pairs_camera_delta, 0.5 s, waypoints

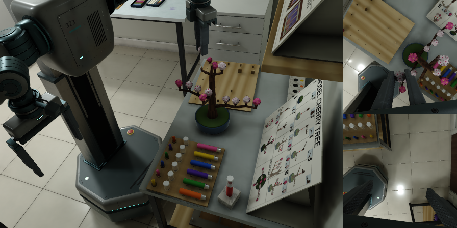R -306 106 766, 11 70 71, -55 63 -54, 128. L 109 -231 1000, 11 69 71, 40 63 -67, 25. Camera 868, -11 -70 -71

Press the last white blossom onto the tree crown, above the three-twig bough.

R: position x=+0 y=+0 z=+0 rotation rx=+0.0 ry=+0.1 rz=-0.1 | L: position x=-14 y=+22 z=-69 rotation rx=-0.3 ry=+0.2 rz=+0.1 grip=-24
